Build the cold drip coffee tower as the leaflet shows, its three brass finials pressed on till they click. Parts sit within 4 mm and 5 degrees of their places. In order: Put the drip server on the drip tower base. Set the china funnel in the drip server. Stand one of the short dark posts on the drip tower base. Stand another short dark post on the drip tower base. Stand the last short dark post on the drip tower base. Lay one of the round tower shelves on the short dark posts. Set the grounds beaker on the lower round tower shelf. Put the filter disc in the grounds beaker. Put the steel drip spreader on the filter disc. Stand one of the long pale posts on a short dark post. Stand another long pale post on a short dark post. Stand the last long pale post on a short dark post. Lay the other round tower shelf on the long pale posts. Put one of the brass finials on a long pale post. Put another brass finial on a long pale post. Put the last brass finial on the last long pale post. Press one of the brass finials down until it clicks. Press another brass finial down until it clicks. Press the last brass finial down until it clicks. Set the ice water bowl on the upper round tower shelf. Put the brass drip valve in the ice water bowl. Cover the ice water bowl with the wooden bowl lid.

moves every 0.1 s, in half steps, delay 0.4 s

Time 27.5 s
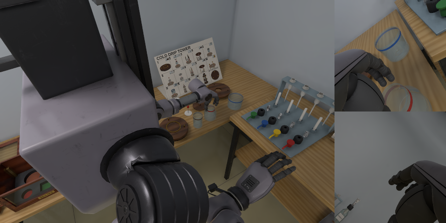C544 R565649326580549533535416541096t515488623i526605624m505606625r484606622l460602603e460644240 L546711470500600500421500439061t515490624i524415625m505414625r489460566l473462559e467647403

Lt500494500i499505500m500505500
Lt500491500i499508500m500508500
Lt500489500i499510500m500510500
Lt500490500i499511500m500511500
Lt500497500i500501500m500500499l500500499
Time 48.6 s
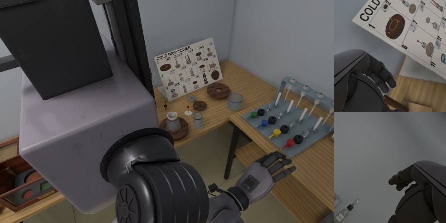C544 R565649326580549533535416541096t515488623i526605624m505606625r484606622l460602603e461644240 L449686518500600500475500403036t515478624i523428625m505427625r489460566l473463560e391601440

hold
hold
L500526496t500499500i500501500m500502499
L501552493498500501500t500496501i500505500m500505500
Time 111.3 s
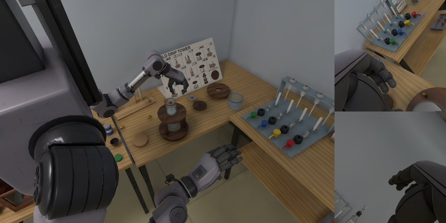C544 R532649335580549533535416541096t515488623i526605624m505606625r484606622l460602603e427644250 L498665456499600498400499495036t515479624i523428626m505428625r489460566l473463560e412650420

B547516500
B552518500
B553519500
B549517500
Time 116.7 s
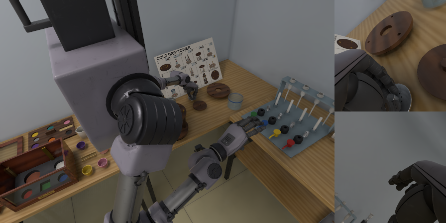C544 R558649364580549533535416541096t515488623i526605624m505606625r484606622l460602603e454644278 L523727519500600500412500453008t515465624i521442625m505441625r489460564l473462558e455644453

L500494500t502488496l500500498
L501468497m500506498r500499498l500499498
L502440495i499507497r500499498l500499498
L504418490t501488496i499508497l500499498
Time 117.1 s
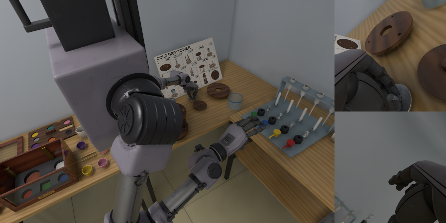C544 R558649364580549533535416541096t515488623i526605624m505606625r484606622l460602603e454644278 L523727520500600500412500453008t515465624i521443625m505442625r489460560l473462555e455644453

L508408484t502486495m500507497r500499499
L511404480t502485495i499508497l500499499
L512402478r500498499
L512402478l500499499
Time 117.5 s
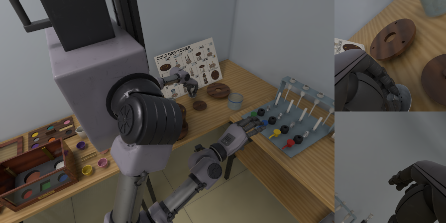C544 R558649364580549533535416541096t515488623i526605624m505606625r484606622l460602603e454644278 L523718519500600501412500453008t515465624i521443625m505442625r488459557l473461553e451646451

L512402478
L513404479
L513402479
L513402479
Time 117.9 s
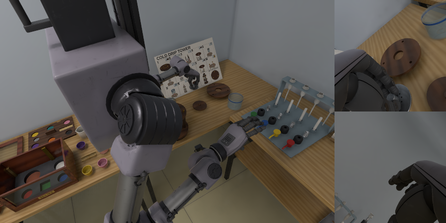C544 R558649364580549533535416541096t515488623i526605624m505606625r484606622l460602603e454644278 L525698514500600501412500453007t515465624i521443625m505442625r488457556l472461551e444648450

L511406480
L508424484
L508444488
L504470494
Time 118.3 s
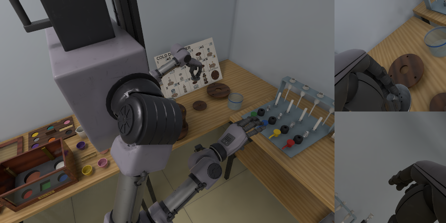C544 R558649364580549533535416541096t515488623i526605624m505606625r484606622l460602603e454644278 L528677510500600501412500453007t515465624i521443625m505442625r488457556l472460551e443648451

hold
L500500500
hold
hold
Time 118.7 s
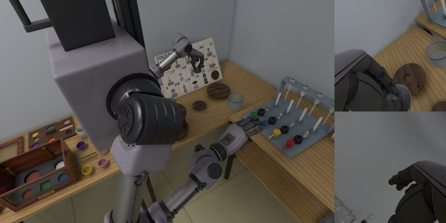C544 R558649364580549533535416541096t515488623i526605624m505606625r484606622l460602603e454644278 L529662506500600501412500453007t515465624i521443625m505442625r488457556l472460551e447646452

hold
B497499500
B489496500
B477491500
B465486500
B456482500
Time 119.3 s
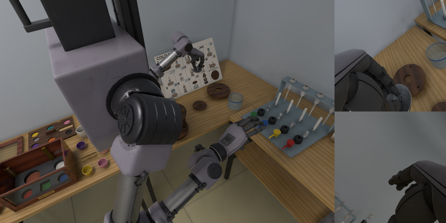C544 R558649364580549533535416541096t515488623i526605624m505606625r484606622l460602603e454644278 L529662506500600500412500453007t515465624i521443625m505442625r488457556l472460551e447646453

B448479500
B444477500
B440476500
B439476500
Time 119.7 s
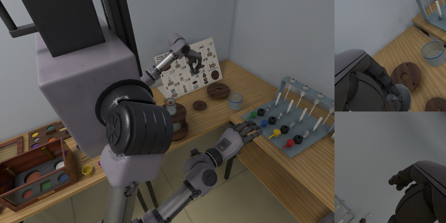C544 R552649357580549533535416541096t515488623i526605624m505606625r484606622l460602603e448644271 L524662499500600500412500453007t515465624i521443625m505442625r488457556l472460551e441646446

B443477500
B448479501
B455482501
B464486500
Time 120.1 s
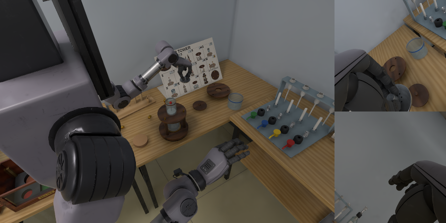C544 R536649337580549533535416541096t515488623i526605624m505606625r484606622l460602603e431644252 L507662480500600500412500453007t515465624i521443625m505442625r488457556l472460551e425646426

B475490500
B486494500
hold
hold
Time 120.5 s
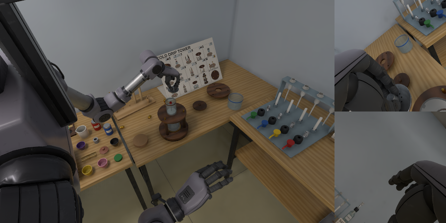C544 R519649318580549533535416541096t515488623i526605624m505606625r484606622l460602603e415644233 L490662461500600500412500453007t515465624i521443625m505442625r488457556l472460551e408646407

hold
hold
hold
hold
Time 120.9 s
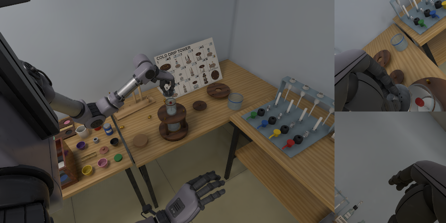C544 R514649312580550533535416541096t515488623i526605624m505606625r484606622l460602603e410644227 L485662455500600500412500453007t515465624i521443625m505442625r488457556l472460551e403646401

hold
L503500490500486500500
L505502481500474500500
L508502473500468500500
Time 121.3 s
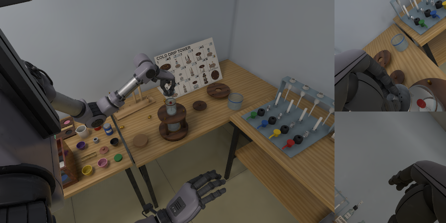C544 R515649313580549533535416541096t515488623i526605624m505606625r484606622l460602603e411644227 L486662455500600500412500453007t515465624i521443625m505442625r488457556l472460551e404646402

L506502474500466500500
L506502478500468500500
L505502481500474500500
L504500488501484502500
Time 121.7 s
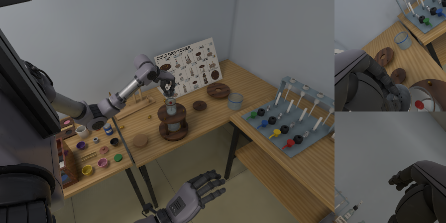C544 R515649313580549533535416541096t515488623i526605624m505606625r484606622l460602603e410644227 L486662453500600500416500445007t515465624i521443625m505442625r488457556l472460551e406647398

hold
hold
hold
hold
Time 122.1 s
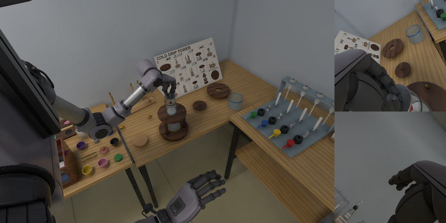C544 R515649313580549533535416541096t515488623i526605624m505606625r484606622l460602603e410644227 L487663448500600500431500428007t515465624i521443625m505442625r488457556l472460551e412650388

hold
L501500502
L503500503
hold
L500500500i499509496m500506497
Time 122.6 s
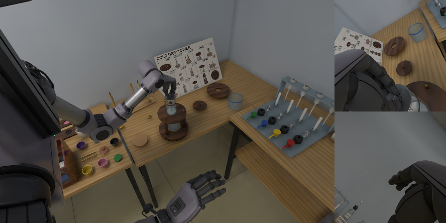C544 R515649313580549533535416541096t515488623i526605624m505606625r484606622l460602603e411644227 L487663448499600500433500426007t515465624i521443625m505442625r488457556l472460551e413650386

hold
hold
L501512497
L500522496502500499500
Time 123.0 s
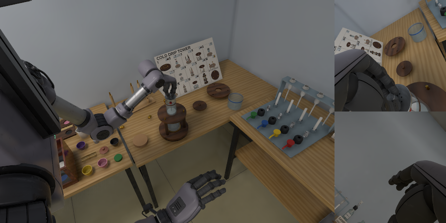C544 R515649313580549533535416541096t515488623i526605624m505606625r484606622l460602603e411644227 L488663448499600500433500426007t515465624i521443625m505442625r488457556l472460551e413650387

L500524496
L499518498
L501514502
L500514500
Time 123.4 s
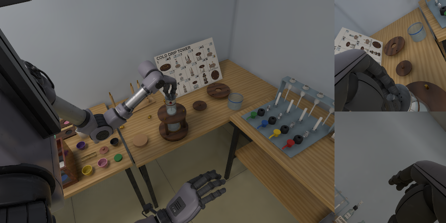C544 R515649313580549533535416541096t515488623i526605624m505606625r484606622l460602603e411644227 L488665448499600500433500426007t515465624i521444625m505442625r488457556l472460551e413650386

hold
hold
hold
L500502500t501492498i500504499m500503499
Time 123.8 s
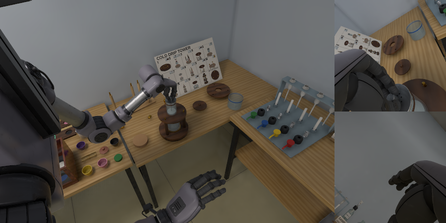C544 R515649313580549533535416541096t515488623i526605624m505606625r484606622l460602603e411644227 L488668448499600501433500426007t515465624i521444625m505442625r488457556l472460551e412651384

Lt500499500i500501500m500501500
Lt500501500i500499500m500499500
hold
Lt500501500i500499500m500499500
Lt500501500i500499500m500499500
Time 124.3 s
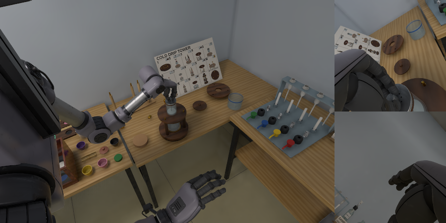C544 R515649313580549533535416541096t515488623i526605624m505606625r484606622l460602603e411644227 L488669448500600501433501426008t515465624i521443625m505442625r488457556l472460551e411651384

Lt500504500i500496500m500496500
Lt500505500m500495500
Lm500497500
Lt500504500
L494488507t500506500i500495500m500498500r500501502l500501502
L486464519500498500500t501511500i501490500m500494500r500501505l500501504
L470460543500494500500t500508500i501490500m500493500r500501505l500501504
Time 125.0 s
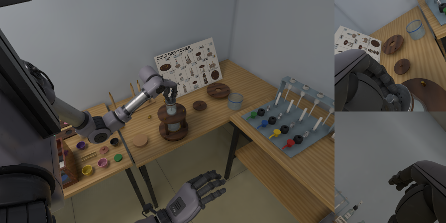C544 R515649313580549533535416541096t515488623i526605624m505606625r484606622l460602603e411644227 L488669448499600501433500426015t515468624i522439625m505437625r488457556l472460551e411651384

L452486567499492498500t500503500m500494500r500501505l500501505
L437510584500490500500t500500501m500497500r500501505l500501504
L433518590500488500500r500501504l500501504
L436516591500488500500r500501503
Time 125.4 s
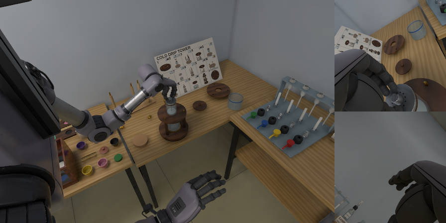C544 R515649312580549533535416541096t515488623i526605624m505606625r484606622l460602603e411644227 L486666449499600501433500426027t515476624i522434625m505433625r488458558l473461553e411650387

L437516589500488500500
L433516590500488500500
L434516588500488500500
L433516590499488498500
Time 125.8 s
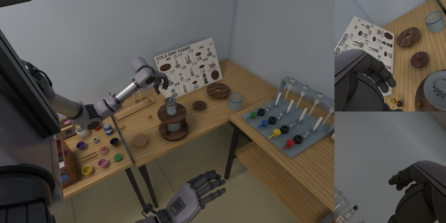C544 R514649313580550533535416541096t515488623i526605624m505606625r484606622l460602603e411644227 L474666466500600501439500421037t515479624i523427625m505428625r489459564l473462558e397647402

L435516589502488499500
L433518590502488499500
L436518587500488500500
L436516587500488500500
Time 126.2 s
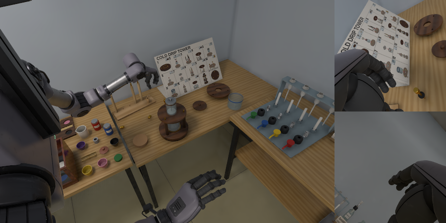C544 R515649313580549533535416541096t515488623i526605624m505606625r484606622l460602603e411644227 L460669484499600500446499416037t515479625i523427625m505428625r489460566l473462559e384639415

L437516589502488499500
L444514579502488499500
L455512564502490499500
L471508540501494502500
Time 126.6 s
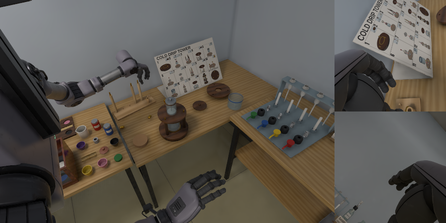C544 R514649313580549533535416541096t515488623i526605624m505606625r484606622l460602603e411644227 L446673504500600499453499411037t515479625i523427625m505428625r489460566l473462559e378630423

L487504516501498502500
hold
hold
hold
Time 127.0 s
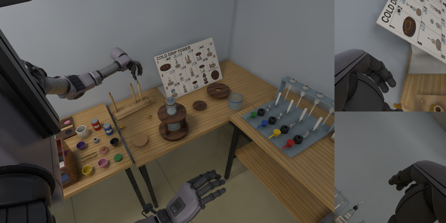C544 R515649313580549533535416541096t515488623i526605624m505606625r484606622l460602603e411644227 L434676520501600500461500408037t515479625i523427625m505428625r489460566l473462559e381625428

hold
L500528500t500497500m500502500
L500556500t500495500i500503501m500505500
L501568497
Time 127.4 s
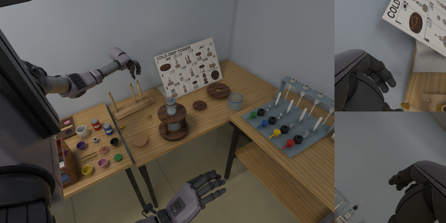C544 R515649313580549533535416541096t515488623i526605624m505606625r484606622l460602603e411644227 L432676522500600500462500408037t515479625i523427625m505428625r489460566l473462559e382624429

L500564500i500504500
L500554500t500496499i500502499
L500540500t500499500i500502500
L500522500
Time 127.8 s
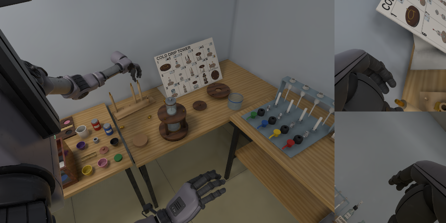C544 R515649313580549533535416541096t515488623i526605624m505606625r484606622l460602603e410644227 L432684522500600499462500408031t515476625i523429626m505431625r489460566l473462559e385626428

hold
Li500501500
Lt500498500i500503500m500501500
Lt500495500i499506500m500505500
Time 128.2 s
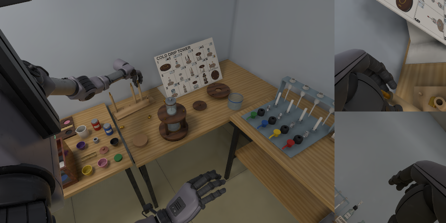C544 R515649313580549533535416541096t515488623i526605624m505606625r484606622l460602603e410644227 L432695522500600499462500408026t515473624i522432625m505433625r489460566l473462559e392627427

Lt500495500i499506500
Lt500495500i499506500m500505500
Lt500495500i500505500m500505500
Lt500499500i500502500m500501500
Lt501492497i500504498m500503498r500500499l500500499
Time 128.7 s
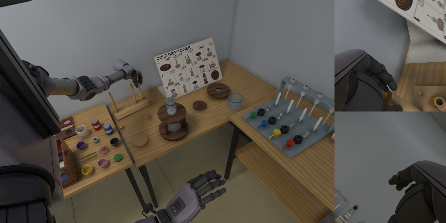C544 R515649313580549533535416541096t515488623i526605624m505606625r484606622l460602603e411644227 L432695522500600500462500408022t515471625i522435626m505434625r489460566l473462559e393627427

Lt501485495i499507497m500505497r500500497l500500497
Lt501483494i499508497m500507497
L500500500t501483494i499509497m500508497r500500497l500500497
Lt502483494r500500497l500500498
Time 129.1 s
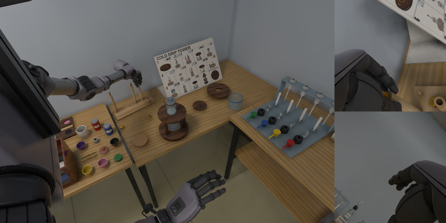C544 R515649313580549533535416541096t515488623i526605624m505606625r484606622l460602603e411644227 L432695522500600500462500408013t515468625i522440626m505439626r489460566l473462559e393627427

Lt502482493i499510496m500509496l500500498
Lr500500497l500500498
L500494500t502481493m500510496l500499498
L502466499r500499497l500499498
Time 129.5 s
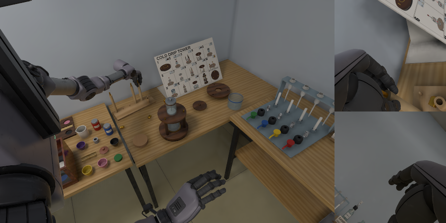C544 R515649313580549533535416541096t515488623i526605624m505606625r484606622l460602603e411644227 L432695522500600500462500408009t515465624i521442625m505439625r489460563l473462556e393627427

L508438492500504500500
L526428468500512500500
L545436442500518500500t503481493r500499499l500499499
L556446427500522500500
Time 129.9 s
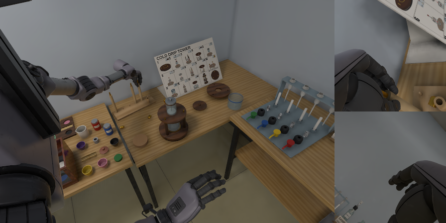C544 R515649313580549533535416541096t515488623i526605624m505606625r484606622l460602603e411644227 L432694522500600500462500408009t515465624i521442625m505439625r489460559l473462554e393627427

L558450426497524499500
L560448425497526499500r500499499l500499499
L559450428497526499500
L562450425497526499500
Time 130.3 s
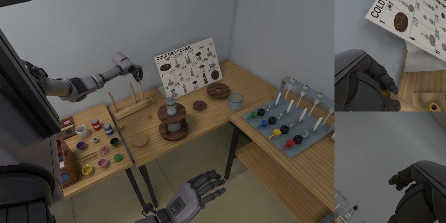C544 R514649313580549533535416541096t515488623i526605624m505606625r484606622l460602603e411644227 L437681516500600501455501411009t515465624i521442625m505440625r488459557l473461552e381628426

L560450425498526501500
L563448427500526500500
L563450427499526498500
L561450427497526499500
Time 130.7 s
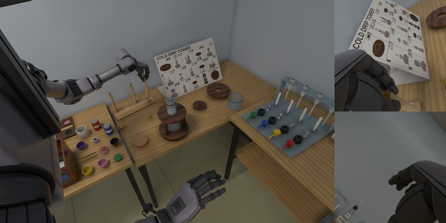C544 R515649313580549533535416541096t515488623i526605624m505606625r484606622l460602603e410644227 L450670500500600501440500420009t515465624i521442625m505440625r488457556l472460551e377630424

L560450425498526501500
L559450428498524501500
L559450428500524500500
L547460442500520500500
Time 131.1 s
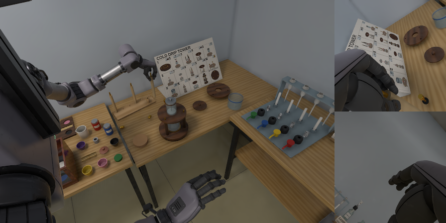C544 R515649313580549533535416541096t515488623i526605624m505606625r484606622l460602603e410644227 L463659485500600501426501433009t515465624i521442625m505440625r488457556l472460551e381632422

L536470455498516501500
L519482477
hold
L500500500
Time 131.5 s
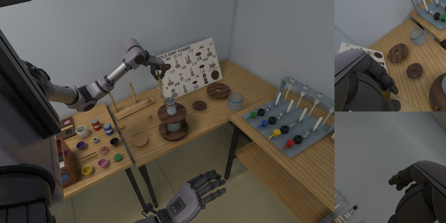C544 R515649313580549533535416541096t515488623i526605624m505606625r484606622l460602603e410644227 L476649469500600501415500447009t515465624i521442625m505440625r488457556l472460551e393636417

hold
L502504499
L502516499502500499500
L501530497
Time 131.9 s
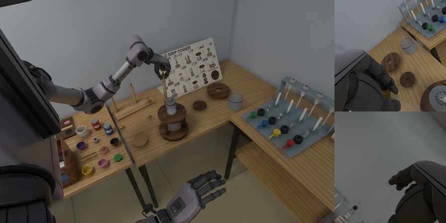C544 R515649313580549533535416541096t515488623i526605624m505606625r484606622l460602603e410644227 L480644463499600500411499454009t515465624i521442625m505440625r488457556l472460551e400637415

L498538496
L499538498
L500534500502500499500
L500530500
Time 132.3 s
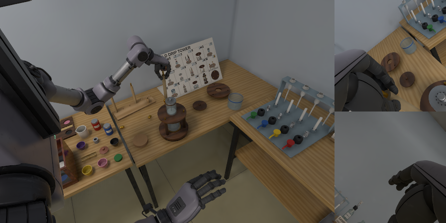C544 R515649313580549533535416541096t515488623i526605624m505606625r484606622l460602603e411644227 L481646463500600500411500453009t515465624i521442625m505440625r488457556l472460551e400638414

L500524500
L500518500
hold
hold
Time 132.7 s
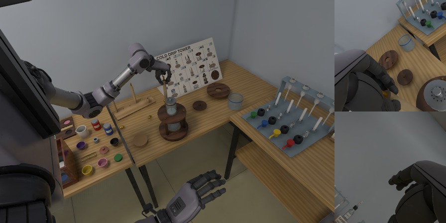C544 R515649313580549533535416541096t515488623i526605624m505606625r484606622l460602603e411644227 L481654463500600501411500453009t515465624i521442625m505440625r488457556l472460551e398641411

hold
L500508500
L500516500t502486495i499507498m500508497
L500514500t500495499i500502500m500503499
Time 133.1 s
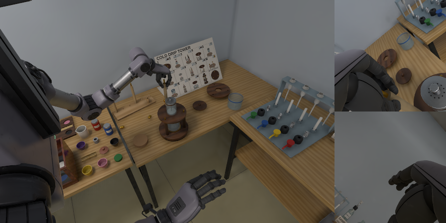C544 R515649313580549533535416541096t515488623i526605624m505606625r484606622l460602603e411644227 L481658462500600501411501454009t515465624i521442625m505440625r488457556l472460551e398642410

Lt500501500i500499500m500499500
hold
Lm500499500
Lt500500499i500499500m500499500
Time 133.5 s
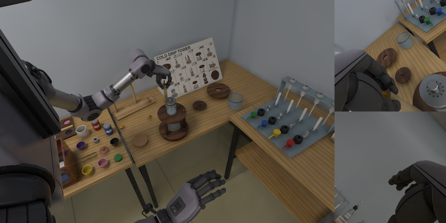C544 R515649313580549533535416541096t515488623i526605624m505606625r484606622l460602603e411644227 L481660462500600501411501453009t515465624i521442625m505440625r488457556l472460551e397642409

Lt500502500i500497500m500497500
Lt500506500i501494500m500495500r500501503l500501502
Lr500501505l500501504
Li500496500m500499500r500501505l500501504
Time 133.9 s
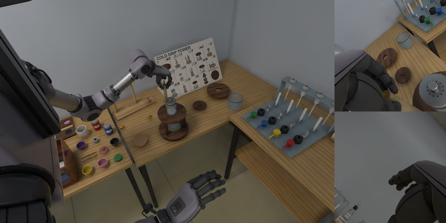C544 R515649313580549533535416541096t515488623i526605624m505606625r484606622l460602603e411644227 L481660463500600501411501453013t515467624i522441625m505438625r488457556l472460551e397642409

L500494500r500501505l500501505
L500464500r500501505l500501504
L497434503t500502500i500497500m500498500r500501504l500501504
L479438522500492500500t500506500i501494500m500494500
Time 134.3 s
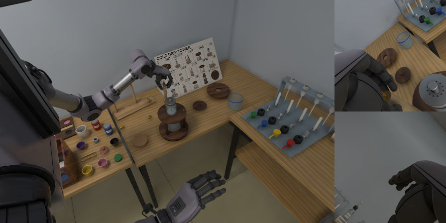C544 R515649313580549533535416541096t515488623i526605624m505606625r484606622l460602603e411644227 L481660463500600501411501454023t515472624i522435625m505433625r488458560l473461554e397643409

L456460540498482501500
L437498556498474501500
L430528566499470498500
L424542568499468498500
